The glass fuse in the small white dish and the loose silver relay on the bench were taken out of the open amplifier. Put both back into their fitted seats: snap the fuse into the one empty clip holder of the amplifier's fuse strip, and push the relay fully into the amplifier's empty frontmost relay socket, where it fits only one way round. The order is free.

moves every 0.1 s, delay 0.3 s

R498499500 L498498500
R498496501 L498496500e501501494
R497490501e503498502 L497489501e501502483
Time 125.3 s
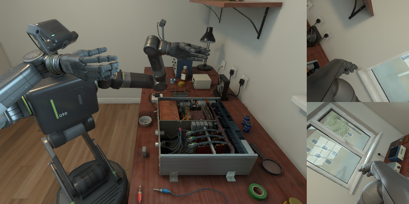C532 R465538376588491547547502412096t515488623i521606624m504606625r487607622l472604602e381569311 L550551432570500428430478432096t515512623i521394624m504394625r487393622l472396602e507613487

R496482502500500499500e504494503 L496481502499500499500e500499474
R496476501e502489504 L497475501e498493471
R497472501e501484505 L498472500e498487469
R498472500e500482505 L498471500e497483472
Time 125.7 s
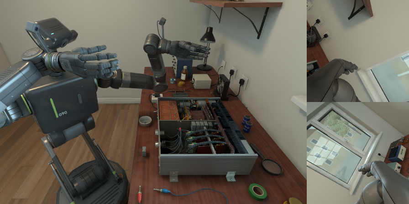C532 R465535377588491547547502412096t515488623i521606624m504606625r487607622l472604602e381569311 L550549433570500428430478432096t515512623i521394624m504394625r487393622l472396602e507614484

R499477500e499484504 L498476500e495484479
R499477499e498483503 L499477500e494484482
R499476499e498483503 L499477500e494483482
R499478499e499484503 L499478499e494484483
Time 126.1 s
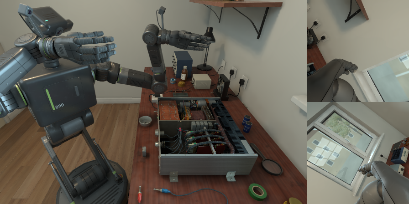C532 R464525377588491547547502412096t515488623i521606624m504606625r487607622l472604602e382563313 L549538433570499428430478432096t515512623i521394624m504394625r487393622l472396602e506609472

R499480499e499485503 L499479499e494484484
R499480500e499484503 L499479499e494484482
R499481500e500485502 L499480499e493485482
R499480499e501485502 L499479499e492484478
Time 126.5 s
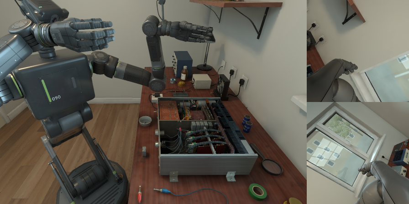C532 R465516377588491547547502412096t515488623i521606624m504606625r487607622l472604602e381556315 L549529433570499428430478432096t515512623i521394624m504394625r487393622l472396602e504602465

R499481498e501487502 L499481499501500500500e490484475
R499485498e501490501 L499486499e488488474
Re502497501 L499494498e489495474
hold
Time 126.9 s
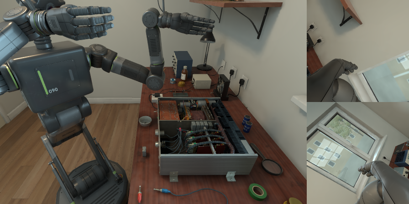C532 R465508377588491547547502412096t515488623i521606624m504606625r487607622l472604602e381550316 L550521433570499428430478432096t515512623i521394624m504394625r487393622l472396602e501595457

R498500500500500501500
hold
hold
hold
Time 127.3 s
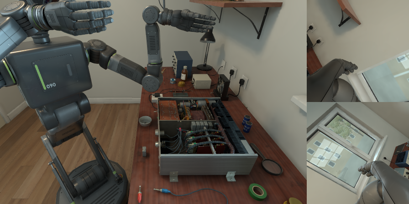C532 R465506376588491547547502412096t515488623i521606624m504606625r487607622l472604602e381548316 L550519432570500428430479432096t515512623i521394624m504394625r487393622l472396602e497593447

hold
Li498500500m500512501r500507501l500501501
Li496500500m500543488r500533498l502518507
R498499500 Li495500500m501558464r502561474l505549500
Lm502541455r502553453l507561474
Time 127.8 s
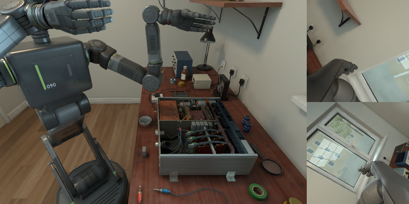C532 R465505376588491547547502412096t515488623i521606624m504606625r487607622l472604602e381547316 L550519432570500428430479432096t515512623i521394624m504394625r487393622l472396602e498592448

Li498500500m502517467r504528453l505541452
Lm501504487r502506474l503514463
Lm500502493r500501492l500500482
Lr500499495l500499494
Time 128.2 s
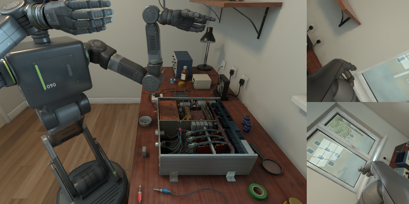C532 R465506376588491547547502412096t515488623i521606624m504606625r487607622l472604602e381547316 L550519432570500428430479432073t515512623i516396624m505452591r489455595l476448600e498592448

Lm500500497
Lr500500498e503499511
Lr500500499e506498521
L498498502500499500500t500497501i500503501e506498521
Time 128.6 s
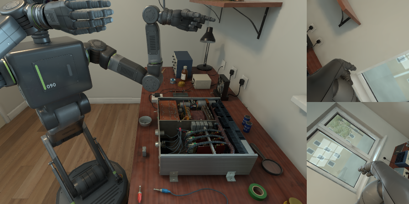C532 R465506376588491547547502412096t515488623i521606624m504606625r487607622l472604602e381547316 L550519432570500428430479432072t515512623i515394624m506457575r490460569l478461561e498592448

L497495503502497497500t500491502i500508502e502499510
L496491505505494494500t500489501i500511501e501500506
L495488506509491490500t500489500i500513500
L494487507511488488500t500490500i500511500
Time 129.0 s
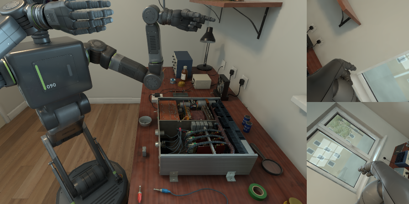C532 R465506376588492547547502412096t515488623i521606624m504606625r487607622l472604602e381547316 L550519432570500429430478431071t515512623i515395624m506456574r490460566l478461560e499592453

L493486507511488487500t500489500i500512500
L493487505511489487500t500488500i500513500
L491488502512490486500t500489500i500512500
L490489499512491486500t500490500i500512500e500504519
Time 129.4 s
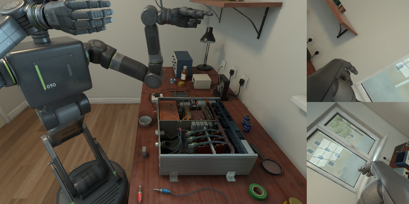C532 R465506376588491547547502412096t515488623i521606624m504606625r487607622l472604602e381547316 L549515435578499437438494422049t515497624i515411625m506456574r490460566l478461560e500592458

L489490496513492486500t500491500i500510500e499503519
L489492494513492486500t500491500i500505500e499504520
L488494492514493486500t500500499i500502500
L487496490515494487500t501488497i502515496m500500498r500500498l501500499
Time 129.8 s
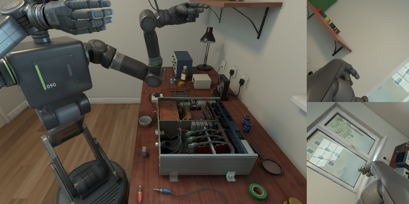C532 R465506376588492547547502412096t515488623i521606624m504606625r487607622l472604602e381547316 L547511437586493449451519415027t515484625i515427626m506456574r490460566l478461560e500594464

L487497489515496487500t500498500i500502500m501500500r499500500l501500500
L487500487515496487500t500498501i499498501m500500501r500500501
L486504485516497487500t500497500i500502500m500500501r500500501e495504525
L486506483517498487500t501482495i502517494m500500497r500500497l500500498e494503527
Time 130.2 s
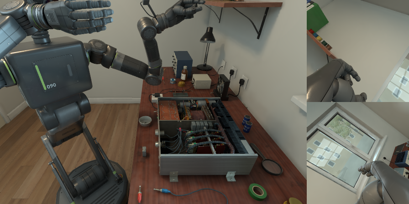C532 R465506376588491547547502412096t515488623i521606624m504606625r487607622l472604602e381547316 L543508434588486456465543417015t515476624i516436625m506456574r490460566l479461559e499595472

L486509482517499488500t499500500i499497500m499500500r500500499l500500501e494502528
L487512482517499488500m500500501r500500501l500500501
L487515481518500489500
L487518481518501490500
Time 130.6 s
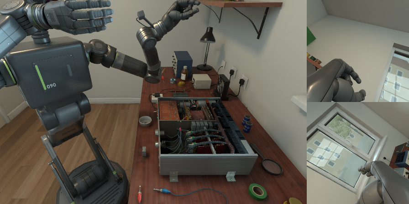C532 R465505376588491547547502412096t515488623i521606624m504606625r487607622l472604602e381547316 L538510428587480456479566428002t516467623i517443623m506456573r490460565l479461559e497597481

L487522482518502491500
L488525483519502491500e490493534
L488527484519502492500e491487535
L488529485519503493500
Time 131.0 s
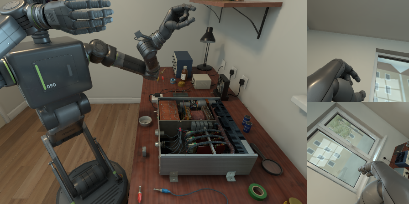C532 R465506376588491547547502412096t515488623i521606624m504606625r487607622l472604602e381547316 L534516420584478451491584447012t515472624i515434625m507456574r490460566l479461560e494598492

L488533487519504494500
L489536489520504495500
L489538491520504495500e490471533
L489539494520504496500
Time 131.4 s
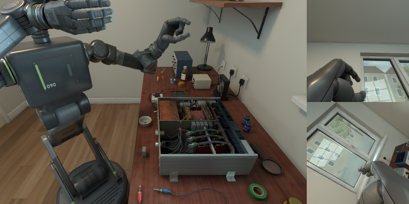C532 R465505376588491547547502412096t515488623i521606624m504606625r487607622l472604602e381547316 L529528414581483443500596472013t515473624i515434625m507456574r490460566l479461560e490594505

L489542497520504497500e493447529
L488542499520504498500e499422519
L488541500519504499500e503411506
L489540503519504500500e501422495
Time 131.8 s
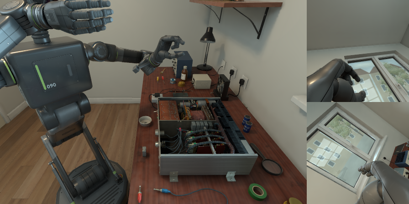C532 R465506376588491547547502412096t515488623i521606624m504606625r487607622l472604602e381547316 L525544410576495436506600499013t515473624i515434625m507456574r490460566l479461560e486583518

L489541507519504500500
L489543512520503501500
L487545516521503502500
L486545519521503503500e495463489
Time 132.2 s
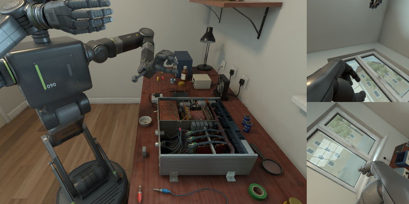C532 R465505376588491547547502412096t515488623i521606624m504606625r487607622l472604602e381547316 L520563410572512432509596526013t515473624i515434625m507456574r490460566l479461560e486552522

L485544522520504503500e496467487
L484544525520504504500e496470486
L483542528520503504500e497473485
L482541531521502505500e497476486
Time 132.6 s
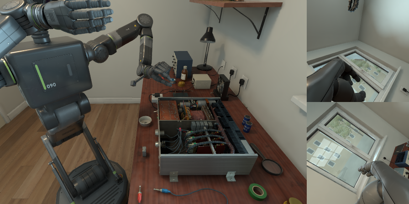C532 R465505376588491547547502412096t515488623i521606624m504606625r487607622l472604602e381547316 L515582417569532435508586551013t515473624i515434625m507456574r490460566l479461560e484535519

L481538534521502506500e497477485
L480536536520502506500e498480485
L479533538520502507500e498482484
L478530541520501507500e499484483
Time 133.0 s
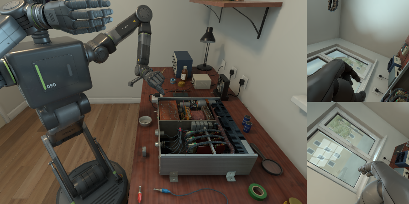C532 R465505376588491547547502412096t515488623i521606624m504606625r487607622l472604602e381547316 L508600429564553444507569573013t515473624i515434625m507456574r490460566l479461560e483524513

L477526542519500507500e500485482
L476525543519500508500e501488483
L476526540518500507500e504497489
L477529534516499504500e509510498
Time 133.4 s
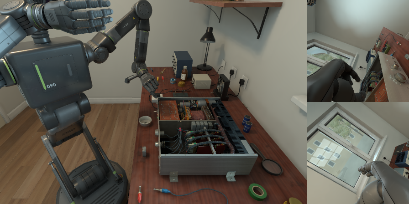C532 R465505376588491547547502412096t515488623i521606624m504606625r487607622l472604602e381547316 L500615445557572460503546588013t515473624i515434625m507456574r490460566l479461560e482517507

L480535523511497496500e514537519
L483541512505496487500e514566540
L485545504502496482500e507586549
L486548499501496481500e497594546
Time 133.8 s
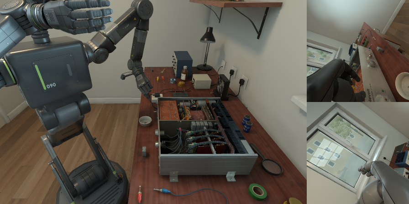C532 R465505376588491547547502412096t515488623i521606624m504606625r487607622l472604602e381547316 L490627462550584480500524597013t515473624i515434625m507456574r490460566l479461560e484516503

L489540497501497483500
L491531497500498487500
L494517497500499492500
L498506498
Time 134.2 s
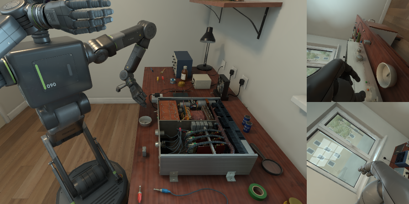C532 R465505377588492547547502412096t515488623i521606624m504606625r487607622l472604602e381547316 L485645466568572487499520598013t515473624i515434625m507456574r490460566l479461560e487547520

hold
hold
L500499499
hold
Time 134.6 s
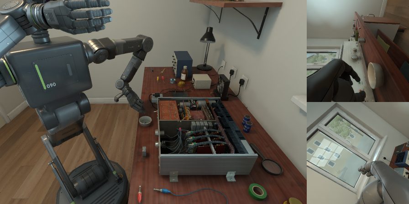C532 R465505376588491547547502412096t515488623i521606624m504606625r487607622l472604602e381547316 L482653465577563488499520598013t515473624i515434625m507456574r490460566l479461560e483564526

hold
hold
L500498498
hold
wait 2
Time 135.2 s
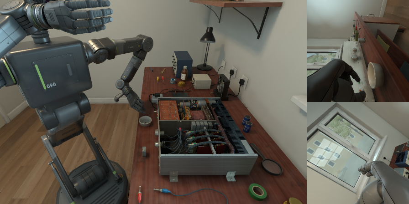C532 R465505377588491547547502412096t515488623i521606624m504606625r487607622l472604602e381547316 L482653465577563488499519598013t515473624i515434625m507456574r490460566l479461560e483564526

L501508499t500499500
L503517500t501493499i501506499m500500499r500500499l500500499
L504522500501500500500t500498500i500501500m499500500r500500499
L503522500t501494499i501505499m500500499
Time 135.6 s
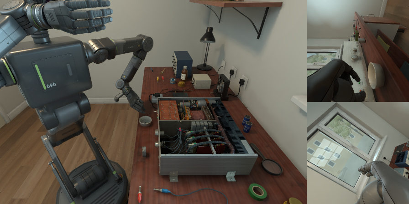C532 R465505377588491547547502412096t515488623i521606624m504606625r487607622l472604602e381547316 L483653465577563488499519598013t515473624i515434625m507456574r490460566l479461560e483564526

L501520499t501487496i502512496m500500497r500500497l501499498
L500517499t500499500i500501500m500500501r500500501l501500500
L500509499t499507502i498494502l500500501
L500503499m500500502
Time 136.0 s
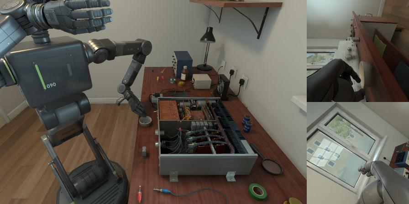C532 R465505377588491547547502412096t515488623i521606624m504606625r487607622l472604602e381547316 L484662465577563489499519598005t515467623i516439624m506456574r490460565l478461559e480571528

Lt500505501
Lt500497500i500502500
Lt500493500i500505500
Lt500494500i501505500
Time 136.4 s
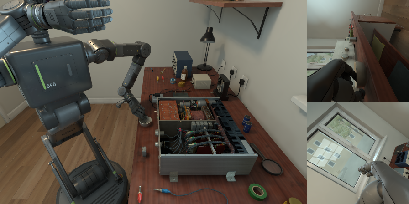C532 R465505377588491547547502412096t515488623i521606624m504606625r487607622l472604602e381547316 L484666465577563489499519598009t515470624i515436625m506456575r490460566l478461559e479575529

Lt500495500i501505500
Lt500495500i501505500
Lt500495500i500505500
Lt500495500i500505500
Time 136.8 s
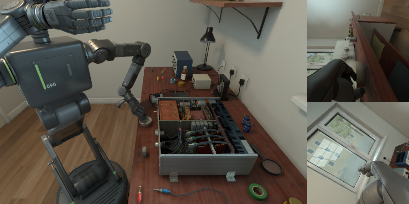C532 R465505377588491547547502412096t515488623i521606624m504606625r487607622l472604602e381547316 L484666465577563489499519598001t515464624i516441626m506456575r490460566l478461559e479575529

Lt500498499
Lt502486495i503514494m500500498r500500498l501500499
Lt503474487i505526486m500500497r500500497l501500497
Lt505466481i507532480m500500497r500500497
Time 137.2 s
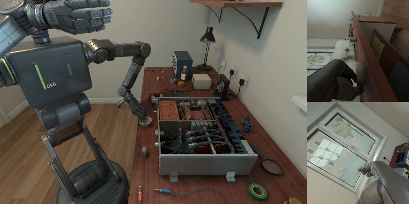C532 R465505377588491547547502412096t515488623i521606624m504606625r487607622l472604602e381547316 L484666465577563489499519598000t515460625i516445626m506456575r490460566l478461559e479575529

Lt504467482m500500497r500500497l501500497
L500499497t503475488i505526487m500500497r500500497
L500498488501500500500t502483493i503518492m500500497r500500497l500500498
L501497477502500500500t502486495i503515494m500500497r500500497l500500498
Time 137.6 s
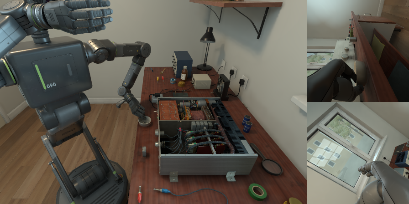C532 R465505377588491547547502412096t515488623i521606624m504606625r487607622l472604602e381547316 L484666465577563489499519598000t515458624i517447625m506456571r490460563l479461557e479575529

L501496467504500500500m500500497l500500498
L502495462505500500500m500500497r500499497l500499498
L502494459506500500500
L502494459508500500500t501484494m500500497l500499498
